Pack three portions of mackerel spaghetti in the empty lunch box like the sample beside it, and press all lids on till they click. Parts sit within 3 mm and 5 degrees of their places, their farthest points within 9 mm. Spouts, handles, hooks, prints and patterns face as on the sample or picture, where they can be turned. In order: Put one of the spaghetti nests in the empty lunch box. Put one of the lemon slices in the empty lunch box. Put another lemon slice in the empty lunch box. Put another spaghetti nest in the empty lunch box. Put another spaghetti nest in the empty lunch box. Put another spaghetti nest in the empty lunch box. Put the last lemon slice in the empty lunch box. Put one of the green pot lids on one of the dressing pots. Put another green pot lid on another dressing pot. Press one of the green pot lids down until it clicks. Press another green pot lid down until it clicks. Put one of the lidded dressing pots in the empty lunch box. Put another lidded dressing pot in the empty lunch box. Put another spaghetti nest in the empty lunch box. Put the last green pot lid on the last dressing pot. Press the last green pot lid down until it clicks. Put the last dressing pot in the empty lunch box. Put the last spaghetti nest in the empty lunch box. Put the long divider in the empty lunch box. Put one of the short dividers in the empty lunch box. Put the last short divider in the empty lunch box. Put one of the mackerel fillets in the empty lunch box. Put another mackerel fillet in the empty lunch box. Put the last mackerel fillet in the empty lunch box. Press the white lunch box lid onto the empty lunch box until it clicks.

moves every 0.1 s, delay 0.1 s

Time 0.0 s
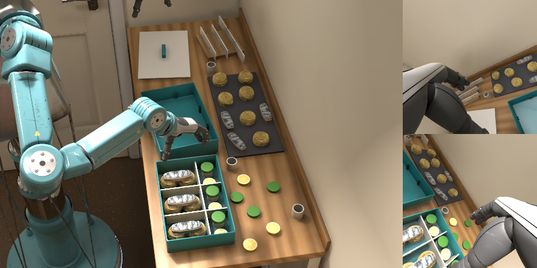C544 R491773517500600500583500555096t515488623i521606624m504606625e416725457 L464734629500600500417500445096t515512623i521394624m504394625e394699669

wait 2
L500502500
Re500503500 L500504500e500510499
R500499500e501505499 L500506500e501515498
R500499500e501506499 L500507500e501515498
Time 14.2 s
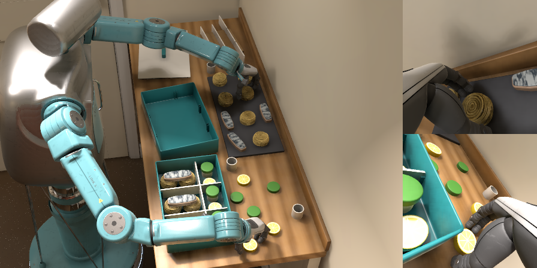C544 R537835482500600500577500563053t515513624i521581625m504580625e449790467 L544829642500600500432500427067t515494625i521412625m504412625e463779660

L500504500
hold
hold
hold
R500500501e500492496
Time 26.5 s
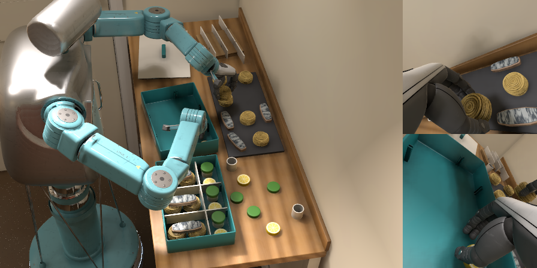C544 R499832583500600500523500597030t515525624i521569625m504570625e474782490 L522809618500600500428500431048t516486625i521423626m504423626e464769662

R502465498t500490500
R505459495i500504500
R510464489500501501500m500501500 L496499498500501500500
R515473483500502501500 L491498496500502500500e500495504
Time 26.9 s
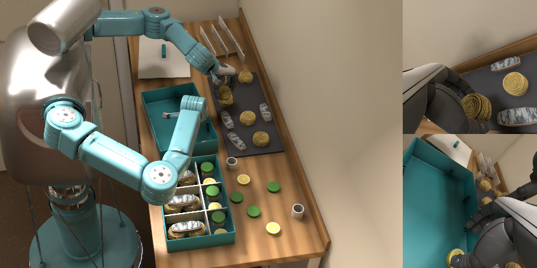C544 R500817581500600500523500597053t515513624i521580625m504581625e475776489 L522809618500600500428500431048t515486625i521423626m504423626e464769662

R523486475500502500500e495489486 L485500494500504500500e499491508
R530497468500503500500 L479502492500505500500e498489510
R537506460500504500500 L471505489500507500500e498488510
R542513455500504500500 L466507486500508500500e498485509
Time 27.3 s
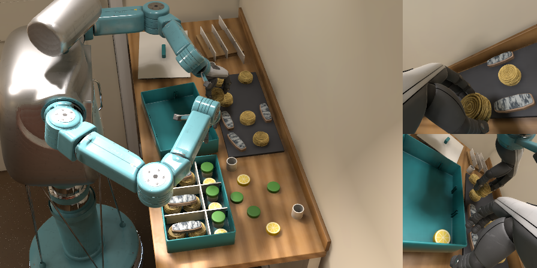C544 R511812570500600500527500596054t515513624i521581625m504581625e473771484 L515810615500600500423500436048t515486625i521423626m504423626e464766664

R544516453500504500500 L462509486500509501500e499481505
R543518454500505500500 L460510485499509501500e499478503
R535521461499504499500 L460511486499509501500e500487499
R527524470499503499500 L462511486500509501500e501492496
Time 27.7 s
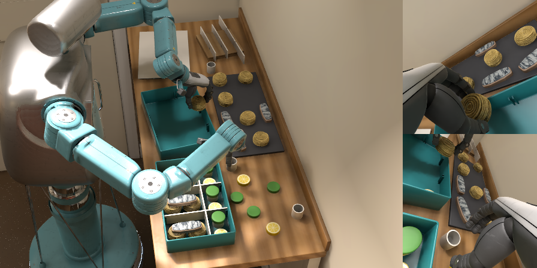C544 R529819550499600501533500594054t515512624i521581625m504581625e470773480 L498814609501600500415500447048t515486625i521424626m504423626e463758667

R517524482 L467513488500508501500e502494492
R509521491 L473515489500507501500e502499492
R503512497 L479517492500505501500
R500504500 L485517495500503500500
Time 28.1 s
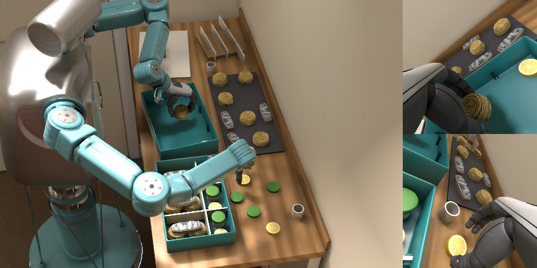C544 R536828543500600500535500594054t515512624i521581625m504581625e470777481 L485820604500600500410500457048t515486625i521424626m504423626e464756665

L492515497500502500500
L497512498
L499507500
hold
